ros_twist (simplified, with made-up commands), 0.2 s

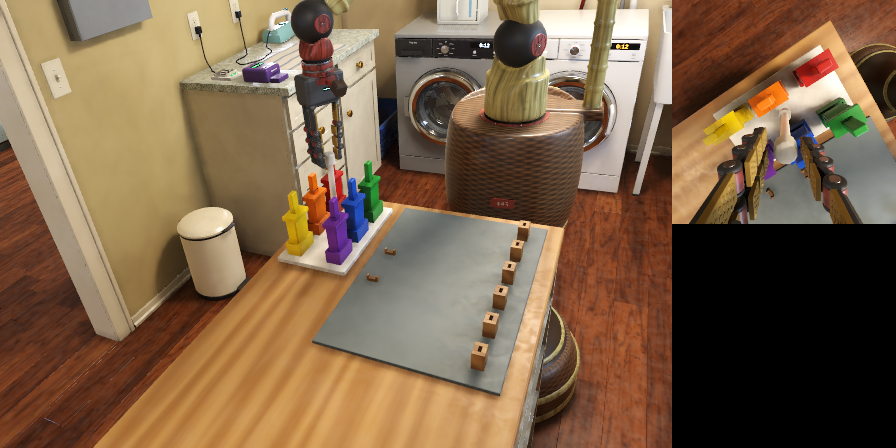R 503 -349 218, 0 0 -100, -82 58 0, 37. Base. Camera 1490 108 708, -77 -36 -53, -36 93 -10

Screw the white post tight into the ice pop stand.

twist: {linear: {x: 0.000, y: 0.000, z: 0.000}, angular: {x: 0.00, y: 0.00, z: 2.05}}
gripper: {position: 0.037}
cmd_vel: {linear: {x: 0.000, y: 0.000}, angular: {z: 0.00}}
